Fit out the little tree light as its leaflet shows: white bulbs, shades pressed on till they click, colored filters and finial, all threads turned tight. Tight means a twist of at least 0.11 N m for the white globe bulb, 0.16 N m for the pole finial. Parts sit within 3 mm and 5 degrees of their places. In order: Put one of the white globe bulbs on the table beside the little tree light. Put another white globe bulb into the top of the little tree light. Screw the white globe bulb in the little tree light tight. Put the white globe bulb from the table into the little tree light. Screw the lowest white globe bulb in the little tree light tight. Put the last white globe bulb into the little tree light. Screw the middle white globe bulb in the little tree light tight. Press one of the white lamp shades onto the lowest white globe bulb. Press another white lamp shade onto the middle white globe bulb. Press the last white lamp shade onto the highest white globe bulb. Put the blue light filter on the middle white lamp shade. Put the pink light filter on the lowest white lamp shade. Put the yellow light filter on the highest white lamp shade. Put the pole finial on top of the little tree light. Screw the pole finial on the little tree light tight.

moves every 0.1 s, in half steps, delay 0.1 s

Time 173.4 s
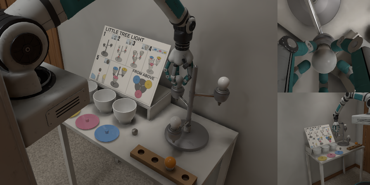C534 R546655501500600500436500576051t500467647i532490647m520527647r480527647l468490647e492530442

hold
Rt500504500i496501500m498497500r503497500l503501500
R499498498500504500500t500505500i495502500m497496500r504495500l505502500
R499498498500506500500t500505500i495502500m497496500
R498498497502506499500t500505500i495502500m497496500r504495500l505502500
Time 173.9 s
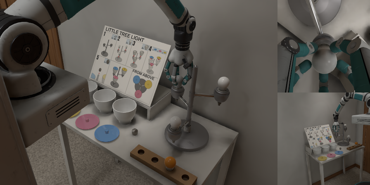C534 R546655501500600499435500576044t500471647i529491647m518525647r482524647l471491647e492530442

R498498497502510499500t500505500i497501500m500499500r501499500l505501500
R499498498500522500500t500500499i500500499r501499499l505501500
R499498498500554500500t500503498i495502498m497495498r505494497l505501498
R499500498501584502500t500507497i490504496m493491496r507490495l508502496
R499498498501598502500t500510496i486505494m490488494r509487493l512503494
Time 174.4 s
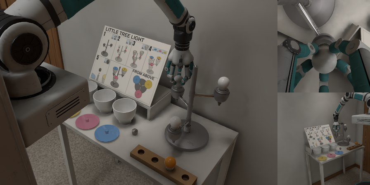C534 R546655501500600500462500592041t500472647i527491647m518523647r484523647l474492647e492529442

R499498498500600500500
R499498498500600500500m492490494
R501498497500602500500
R501498497500602500500i488506494r508489494
R499498498500602500500
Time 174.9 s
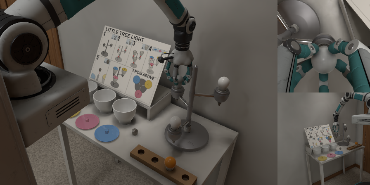C534 R546656501500600500554500584039t500473647i526491647m517523646r484522647l474492647e492530442

R499498498500602500500
R499498498500600500500
R501498497502600499500
R501498497502602499500
R501498497500602500500
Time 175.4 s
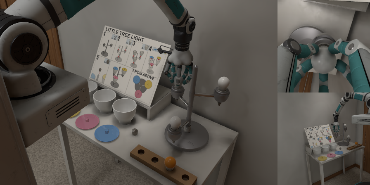C534 R546656501500600500600500503039t500473647i526491647m516523646r484522647l474492647e492530442

R501498497500600500500
R501498497500600500500
R501498497500602500500
R501498497500602500500
R501498497499600498500
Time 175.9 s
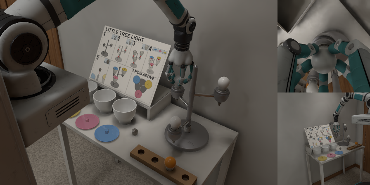C534 R546656501499600500558500419039t500473647i526491647m516523646r484522647l474492647e492530442

R501498497499600498500
R501498497502602499500
R501498497502602499500
R501498497500594500500
R501496497500558500500
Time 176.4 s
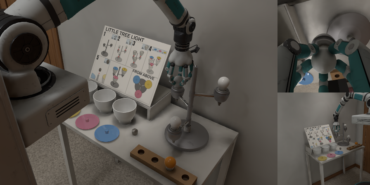C534 R546656501500600500466500406039t500473647i526491646m516523646r484522647l474492647e492530442

hold
Ri488505495m494490495l512504494
hold
Rt500507497i491504496m495492497r507492496l510503496
R501496497500498500500t500502499i497501499m498497499r502497499l503501499
R501496497500496500500t500499500i501500500m500501500r500501500l499500500
R501498497500496500500
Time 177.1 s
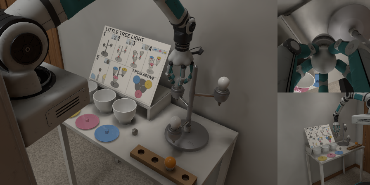C534 R546656501500600500451500413040t500473647i526491647m516523647r483522647l474492647e492530441

R501498497500494500500t500499500i501500500m501500500r500501500
R499498498500488500500t500499500m501500500l499500500
R499498498500478500500t500497500i503499500m502502500r499502500l498499500
R499498498500448500500t500496500i504498500m504504500r497505499l496498500
R500498496500416500500
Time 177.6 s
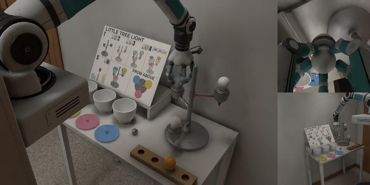C534 R546656501500600500461500408044t500470647i528491647m517525647r482524648l471491647e492530442

R498498497500402500500m502501500r499503499l498499500
R499498498500398500500r500501500
R499498498500398500500i501500500
R499498498500400500500
R499498498500400500500
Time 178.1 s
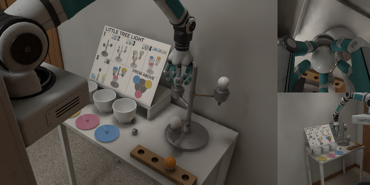C534 R546656501500600500548500412051t500467647i531489647m520527647r480528647l468489647e492530442

R501498497500398500500
R501498497500398500500
R499498498500400500500
R499498498501400502500
R499498498501400502500
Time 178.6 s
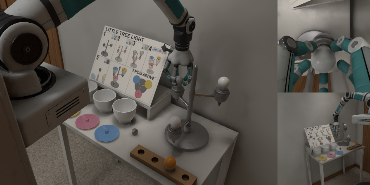C534 R546656501500600500598500481051t500467647i532489647m520527647r480528647l468489647e492530442

R501498497500400500500
R501498497500398500500
R499498498500398500500
R498498497500400500500
R499498498500400500500
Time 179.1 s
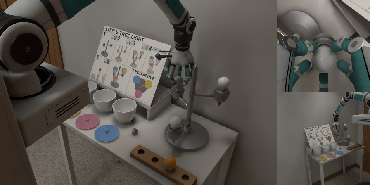C534 R546656501500600500564500577051t500467647i532489647m520527647r480528647l468489647e492530442

R501498497500398500500
R501498497500398500500
R499498498500400500500
R499498498500400500500
R499498498500406500500
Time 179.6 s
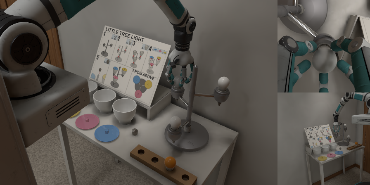C534 R546656501500600500473500596051t500467647i532489647m520527647r480528647l468489647e492530442

R499498498500442500500
hold
hold
hold
Rt500504500i496502500m497497500r502497500l504502500
R501498497500504500500t500506500i495502500m497496500r503496500l505502500
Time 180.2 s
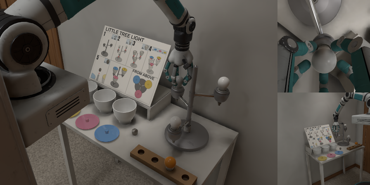C534 R546656501500600500433500575051t500467647i532489647m520527647r480528647l468489647e492530442

Ri495502500m497496500r503496500l506502500
R498498497502506499500t500506500i494502500m497495500r503496500l506502500
R499498498502512499500t500501500i497501500m497495500r503496500l506502500
R499498498500522500500i499500499m499500499r502498499l501500499
R499500498500554500500t500505498i494502497m496495497r503496498l506502497
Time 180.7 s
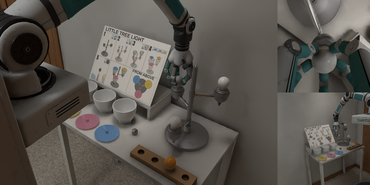C534 R546656501500600500438500579041t500472648i527491648m517523648r483524647l474492648e492530442

R499500498500586500500t500509496i489504495m493492495r505492496l510503495
R499498498501598502500t500511495i486505493m491489494r507490494l514504493
R499498498501602502500i486505494l513504494
R499498498500604500500
R499496498500602500500
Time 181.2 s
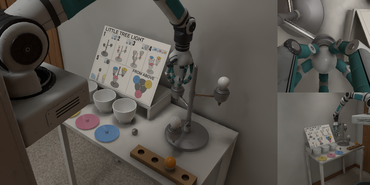C534 R546656501500600500510500600039t500473647i526492647m517522647r484522646l475492646e492530442

R499496498500602500500
R502496499500602500500
R502496499500602500500
R502496499502602499500
R502496499501602497500
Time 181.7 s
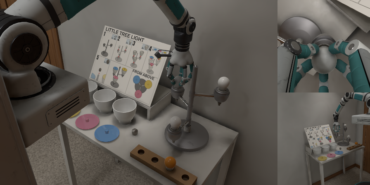C534 R546656501499600500588501547039t500473647i526492647m516522647r484522646l475492647e492530442

R502496499500604500500
R502496499500604500500
R501496497500602500500
R501496497500602500500
R501496497500602500500
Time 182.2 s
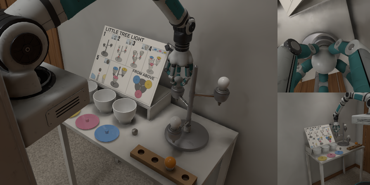C534 R546656501500600500592500461039t500473647i526492647m516522646r483522646l475492647e492530442

R501496497499602498500
R501496497499598498500
R501496497500580500500
R501496497502560499500
R501496497500550500500l513502494
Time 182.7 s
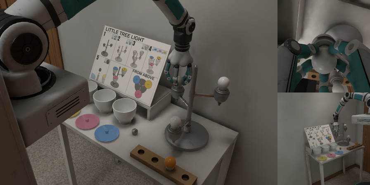C534 R546656501500600500516500401039t500473647i526491647m517522647r484523646l474493647e492531442

R501496497500544500500i489506494l514500494
R501496497500534500500
R500496496500522500500i489508494m489492494r504488495l515498494
R500496496500518500500i490510495l516496494
R499498498500494500500i491511495m487494495r502487496l516495494
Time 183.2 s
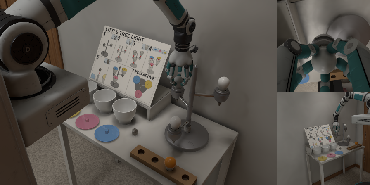C534 R546657501500600500481500402039t500474646i524488646m519520646r486524646l473495647e492530442

Ri491512495m486495495l516494494
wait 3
Rt500505498i495505498m494497498r502493498l508499497
R499496498t500499500i500499500m500499500r500499500l501500500
Rm500501500r500501500l499500500
R499494498t500499500i501500500m500501500r499501500
R499488498l499499500
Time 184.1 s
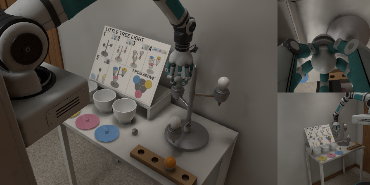C534 R546656501500600500484500401041t500472647i526489647m519521647r484524647l472494647e492531442

R498480497t500499500i501500500m500501500r499501500
R495466496502498499500t500495499i504499499m502504499r497503499l496498499
R491454496505494497500t500492500i508498500m504508500r495506500l493496500
R475448494509486492500t500489500i511498500m505510500r493508500l490495500
R457450491514476485500t500488500i512497500m506511500r492509500l489494500
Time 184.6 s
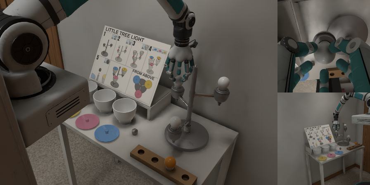C534 R545649501501600502486502401049t500468646i529489646m521525646r482527646l469493647e490524440

R437464489522464478500t500488500i512497500m506510500r492510500l489495500
R422480486524456474500t500489500i512496500m506510500r492510500l489495500
R412502485525452468500t500489500i512496500m507510500r493510500l489496500
R406520484525448464500t500489500i512496500m507510500r493510500l488496500
R404536483522446463500t500488500i512496500m507510500r493510500l488496500
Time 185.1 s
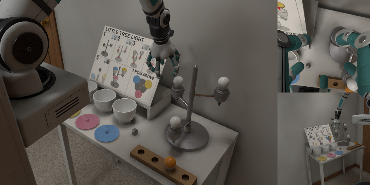C534 R527642500519595525523520405084t500450647i546484647m529540647r471541647l453485647e477503433

R405546482520446463500t500488500i512497500m507510500r492510500l488496500
R407554485513446467500t500488500i512497500m507510500r492510500l488496500
R411560488503446470500t500491500i510497500m506508500r494508500l491497500
R417566486496446474500
R422568486491448477500r499502500
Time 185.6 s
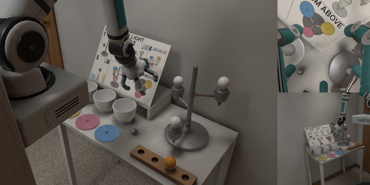C534 R501656497528582549574514434119t500433647i563480647m539554647r460555647l436480647e470506441

R430564488490454480500t500499500
R440558489491460482500
R458544492495470487500
R475526494498480492500
R490512494498490497500
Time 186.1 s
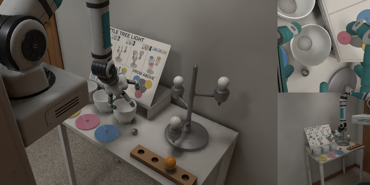C534 R483672495523582553595494469124t500430647i566478647m541556647r459557647l434479647e466520453

hold
hold
hold
hold
R500500500497500502500
R501504502491500505500
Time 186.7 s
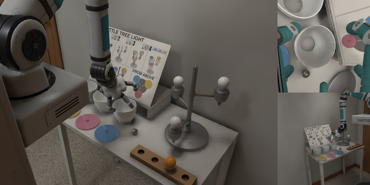C534 R482674494521582553596492473124t500430647i566478647m541556647r459557647l434479647e466521454

R504510507482502509500
R508514509472504512500
R507518512465504516500
R508520514461504516500
R508522514459506517500
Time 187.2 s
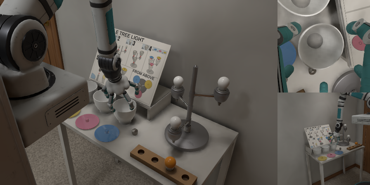C534 R483679497513594531596496472124t500430647i567478647m541556647r459557647l434479647e466521453

R508524514461506516500
R508528509469504514500
R506530506477502512500
R502532503485502506500
R500530500
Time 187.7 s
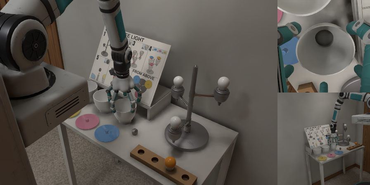C534 R485686499501600503595500469124t500430647i567478647m541556647r459557647l434479647e468531457

R501520497498500501500
R501512497
hold
hold
hold
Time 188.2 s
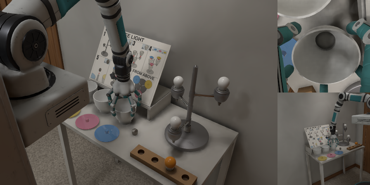C534 R485692499500600500595500468124t500430647i567478647m541556647r459557647l434479647e468537459

hold
R500500500t500504500i497501500m498498500r501498500l502500500
R501500502t500506500i496502500m497497500r502497500l504501500
R502500503t500505500i496502500
R502500503i495501500m497497500r503496500l504501500
Ri495501500m498496500l504501500
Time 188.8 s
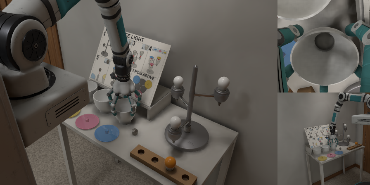C534 R485692500500600500595500468117t500435647i563480647m539554647r460555647l437479647e468538459

R500500500t500501500i495501500m498496500r503496500
R501500497t500502500i495502500m498496500r503496500l504501500
R501500497t500503500i495502500m497496500l504501500
R501494497t500503500i500501500m500501500r500501500l499500500
R501484497t500503500m500501500
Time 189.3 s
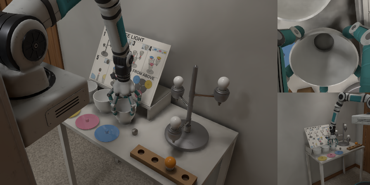C534 R485693501500600500595500468109t500437647i559481647m537550647r463551647l440480647e468538459

R505468492502502499500t500501500i496501500m498497500r502497500l504502500
R513452487t500504500i489503500m493490500r507490500l510503500
R523436477500506500500t500508500i484505499m490485499r511485499l516505499
R533426469498510501500t500509499i484505498
R542422461498510501500l515506498
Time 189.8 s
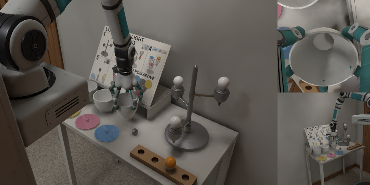C534 R488681497500600501594500465106t500438647i558481647m536549647r464549647l441480647e469529456

R549422457500512500500m491488498
R553424452500514500500i485506499
R555428448500516500500l514506499
R559432446498516501500
R560436445498518501500
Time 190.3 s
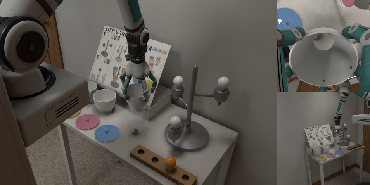C534 R502660485500600501588501453106t500439646i557481647m536549647r464550647l441481647e474511442

R564440443499518498500
R566446442499518498500
R566452439498520501500
R570458437498520501500
R571468436499520498500
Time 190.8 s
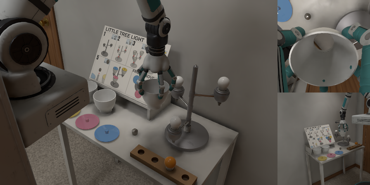C534 R520645469499600500578501438106t500439646i557481647m536549647r464550647l441481647e479500427

R571478436499522498500
R563492441500520500500
R553500452500514500500
R536504467499510498500
R521504480499506498500
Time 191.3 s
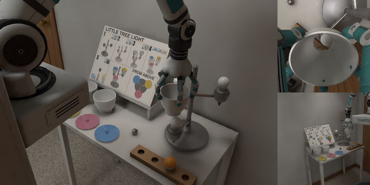C534 R536642454499600501567501426106t500439646i557481647m536549647r464550647l441481647e487498417

R508502490
hold
hold
hold
R499512498t500513499i480508497m488484497r512483497l520507498
R499526498i479509497m487482497r513482497l521508498
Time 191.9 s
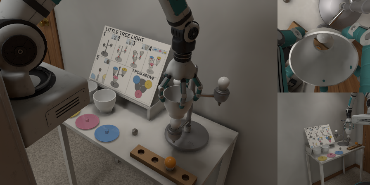C534 R539643452500600500565500424106t500439646i557481647m536549647r464550647l441481647e488499416

R499542498t500514499
R499552498
R499556498
R499552498
R499542498
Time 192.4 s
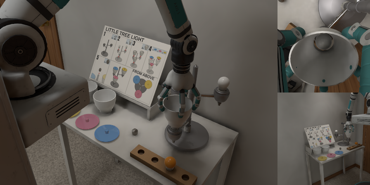C534 R539655452500600500565500424105t500439646i557481646m536548647r464549647l441481647e494507420

R499530498
R499520498
R498518497
R499518498
R498520497
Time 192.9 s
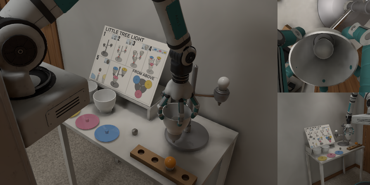C534 R539664452500600500565500424105t500439646i557481646m536548647r464549647l441481647e497513422

R498524497i479507497l522507497
R498524497
R498514497
R498506497
R498500497
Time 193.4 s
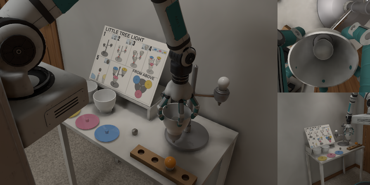C534 R539664452500600500565500424105t500439646i557481646m535548646r464549646l441481646e498513423

R498494497
R498494497
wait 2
Rt500507500i489504500m493491500r507491500l511504500
R499492498t500501500i499500500m499500500r500500501l500500501
Rt500499500i501500500m500501500r499500500l499500500
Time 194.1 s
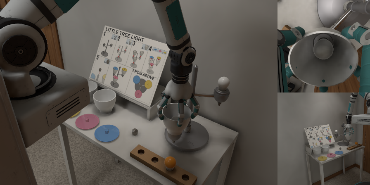C534 R539664452500600500565500424106t500438647i557480646m536548646r464549646l441481646e497513422

R499492498r499500500
R499486498t500499500m501500500r500500499l500500499
R497478499t500499500i501500500m501500500r500501500l499500500
R496468500502500499500t500496500i504498500m503504500r498504500l496498500
R489458504502500496500t500492500i509497500m505508500r495507500l492497500
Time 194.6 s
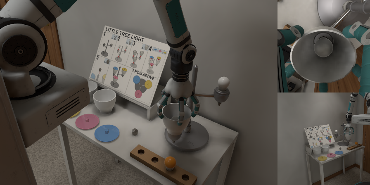C534 R539662452500600500565500424110t500436647i559480646m537550647r463551647l439480646e496511422

R473454516508496490500t500494500i507498500m504507500r496506500l494498500
R455458527513492483500t500497500m502504500r498503500l497499500
R436470541519488477500
R421484554526486473500l501501500
R414498558529484471500
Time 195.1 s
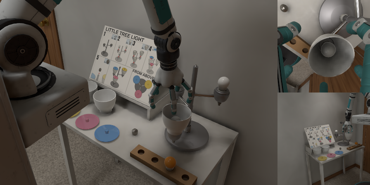C534 R530651459513599511569499428125t500430647i567478646m541557647r459557647l432478646e485499421

R411508558533482473500i500501500
R412516560532482479500
R410520561530482484500
R414526559524480490500
R417528559518480494500
